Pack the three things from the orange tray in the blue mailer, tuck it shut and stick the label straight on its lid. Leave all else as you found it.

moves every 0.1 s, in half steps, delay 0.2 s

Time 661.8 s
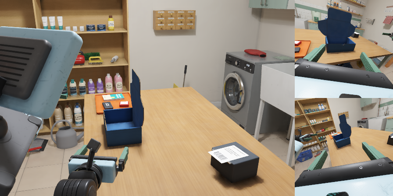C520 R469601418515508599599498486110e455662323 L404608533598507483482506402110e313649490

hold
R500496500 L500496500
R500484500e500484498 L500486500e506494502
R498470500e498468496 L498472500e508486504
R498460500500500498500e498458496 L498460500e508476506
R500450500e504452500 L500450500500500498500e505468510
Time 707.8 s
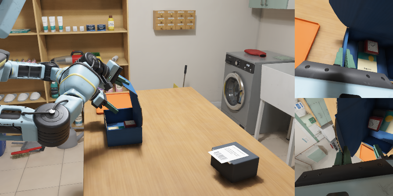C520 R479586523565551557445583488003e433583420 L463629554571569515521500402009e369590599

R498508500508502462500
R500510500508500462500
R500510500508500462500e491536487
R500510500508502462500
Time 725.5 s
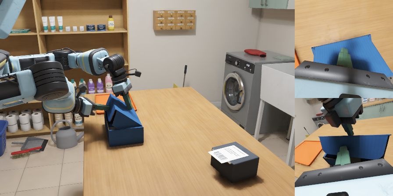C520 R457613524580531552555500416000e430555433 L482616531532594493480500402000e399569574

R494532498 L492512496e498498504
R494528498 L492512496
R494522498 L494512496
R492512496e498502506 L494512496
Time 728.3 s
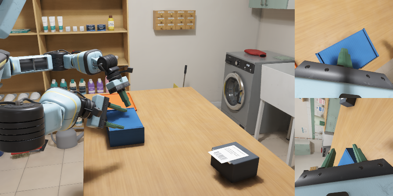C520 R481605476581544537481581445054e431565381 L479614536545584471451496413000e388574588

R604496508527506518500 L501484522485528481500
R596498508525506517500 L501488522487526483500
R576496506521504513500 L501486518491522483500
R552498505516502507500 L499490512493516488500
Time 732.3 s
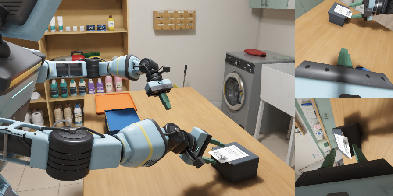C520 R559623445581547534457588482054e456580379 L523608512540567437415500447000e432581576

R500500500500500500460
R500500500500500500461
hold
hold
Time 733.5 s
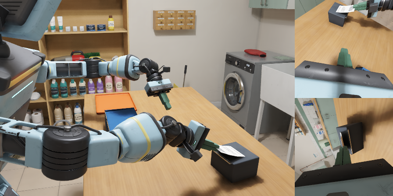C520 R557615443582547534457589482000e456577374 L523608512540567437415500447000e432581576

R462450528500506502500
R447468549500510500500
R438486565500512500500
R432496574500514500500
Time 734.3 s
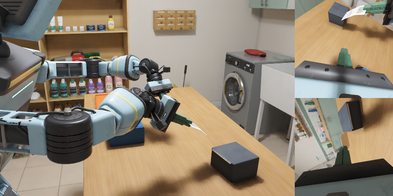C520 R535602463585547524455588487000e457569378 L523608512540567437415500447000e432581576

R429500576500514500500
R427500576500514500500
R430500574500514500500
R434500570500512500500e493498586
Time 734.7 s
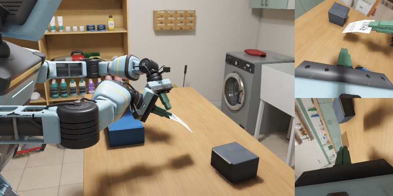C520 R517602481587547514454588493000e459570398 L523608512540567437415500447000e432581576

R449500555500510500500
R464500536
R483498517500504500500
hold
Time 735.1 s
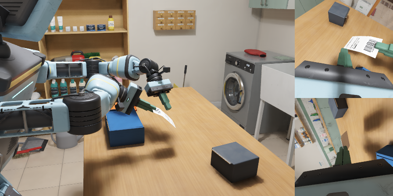C520 R507602492588547507453588496000e457570410 L523608512540567437415500447000e432581576

hold
hold
B496501503
B485505510
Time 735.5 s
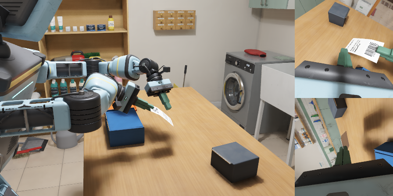C520 R505602494588547506453588497000e457570414 L523608512540567437415500447000e432581576

B470510521
B457514530
B449516535
B448517535
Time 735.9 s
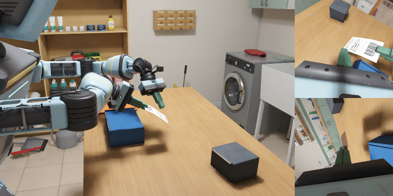C520 R496602502588547510453588495000e452570418 L513609520542567439418499443000e423581580

B454515531
R504502498 B465511524
B480506514
hold
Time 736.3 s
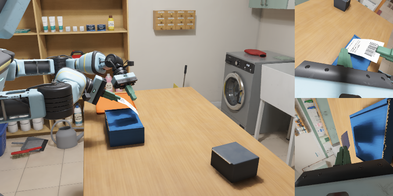C520 R468601521587546519455589490000e433570434 L483608542548567443424500435000e388581592

hold
hold
hold
hold
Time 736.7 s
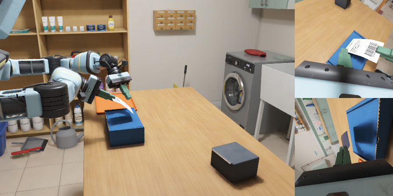C520 R465602523586547520454588490000e429570437 L480608544549567444425500434000e379581594

hold
hold
hold
hold
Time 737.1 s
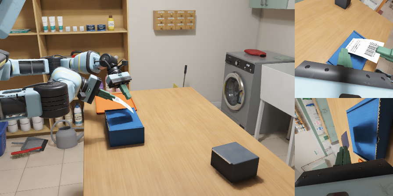C520 R464602524586547520455588490000e429570437 L480608544549567444425500434000e380581593

hold
R498518498
R496538498 L500502498
R494550498 L505514482
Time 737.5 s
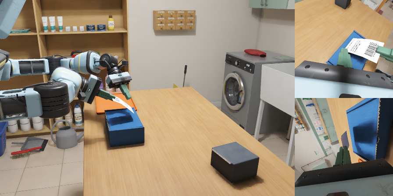C520 R464602524586547520455588490000e429570437 L480608544549567444425500434000e380581594

R494550498 L508524464
R496546498 L511536449
R496538498 L511542441
R496532500 L509540450
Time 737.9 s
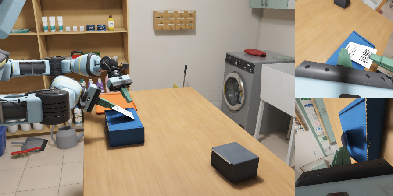C520 R463612523586547520454588490000e429575437 L481612539549567444425500434000e381582592

R496528500 L506532468
R496526500 L503528484
R496526498e498506500 L502528494
L500526498
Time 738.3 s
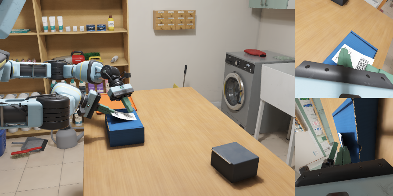C520 R462619523586547520455588490000e428580437 L483620530549567444425500434000e385586588

R500504500 L500522498
L500516500
hold
hold
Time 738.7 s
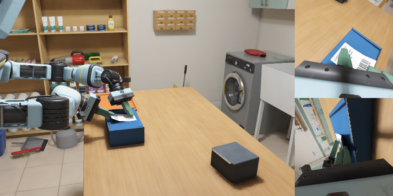C520 R462622523586547520455588489000e428581437 L483624529549566444425500434000e385588587

R502500500500500500512
hold
hold
hold
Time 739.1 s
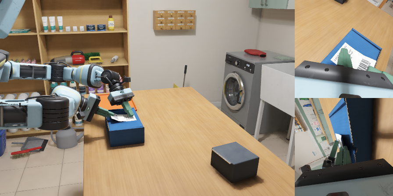C520 R462622523586547520455589489007e428581437 L483624529550566444425500434000e385588587

R492494498
R476484493
R469474482
R476470467
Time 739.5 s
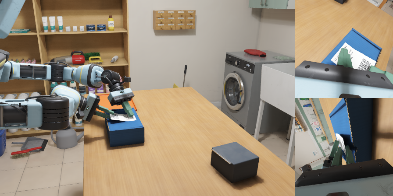C520 R461621522586547520455588489012e428581437 L483624529550566444425500434000e385589587

R483466447500500500540 L498504500
R488462425500500500540 L494492498
R491458413500500500540e523468423 L478486495
R491454411 L455488489
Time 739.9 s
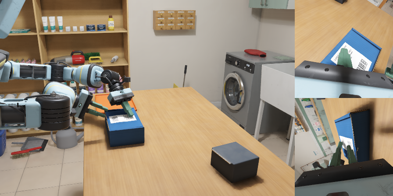C520 R455614513586546521455589489028e430578431 L483624529549566444425500434000e384588587

R489454411 L448506491
R489456415 L468522494
R492464427 L488522497
R497474446e501478450 L498512498500500500500
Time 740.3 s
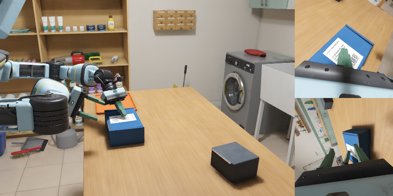C520 R453604494586546521455589489060e434571414 L474623527549567444425500434000e380588592

R498486468 L498504500
L494492502
R502498500 L478486497
L455490489
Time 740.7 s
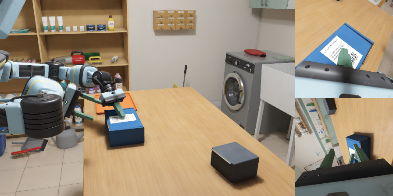C520 R452599484586547521455589489060e435568402 L473624527549567444425500434000e378588593

L451506489
L468520494e483498513
L488522497e494500504
L498512500
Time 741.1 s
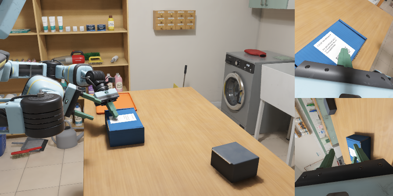C520 R452599484586546520455589489060e435567402 L465624525549567444425500434000e374588596

L500512500502500502500
R500502500
hold
hold
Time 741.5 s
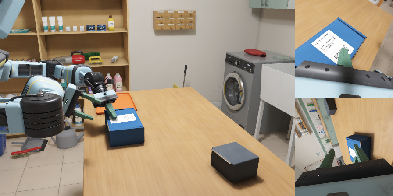C520 R452599484586546520455589489060e435567402 L464624525550566444425501434000e373587597

hold
hold
R502500500
R504500500
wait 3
L498492502
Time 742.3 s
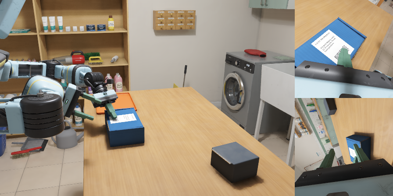C520 R452599484586546520455589489060e435567402 L464624525550566444425501434000e373587597

L496470508502500502540
L491448525500500500540
L477446545500500500540
L466450566500500502540
L461450580500500500532
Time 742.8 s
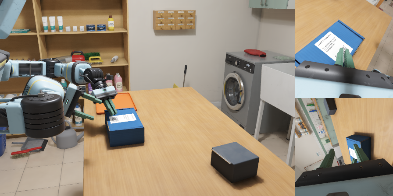C520 R453599484586547520455589490060e435567402 L463619527549567444425500434013e372585598

L459452582
L462456576
R500500500 L471464558
L480476541
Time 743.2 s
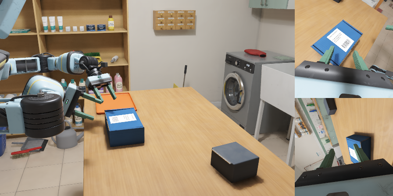C520 R452599484586546520455589489060e435567402 L455608543550567445425500433060e359580606

L491490521
hold
L500500500
hold
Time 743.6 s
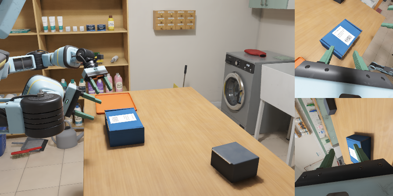C520 R452599484586547520455589489060e435567402 L450602552550567444425500434060e352577609

hold
hold
hold
hold
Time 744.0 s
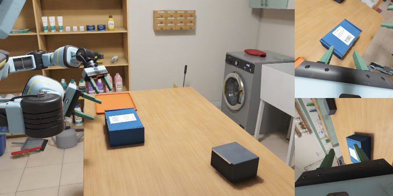C520 R452599484586547520455589489060e435567402 L450602552550567444425500434060e352577609

hold
hold
hold
hold
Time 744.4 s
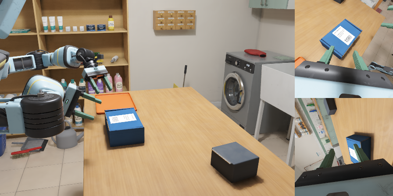C520 R452599484586547520455589489060e435567402 L450602552550567444425500434060e352577609

done
